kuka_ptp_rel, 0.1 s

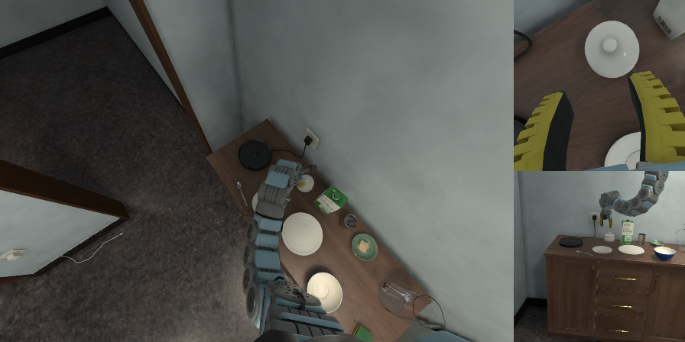R joints 46 1 -10 27 -39 -31 -134, 399 -374 159, -5 -40 -91, -98 21 -4, 55. Torso joints 517. Base. Camera 265 -34 1040, 29 -22 -93, -60 -80 0

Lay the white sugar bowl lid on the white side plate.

PTP_REL {A1 0.39, A2 -0.03, A3 0.59, A4 0.00, A5 1.06, A6 0.06, A7 -1.49}
GRIP(54.5)
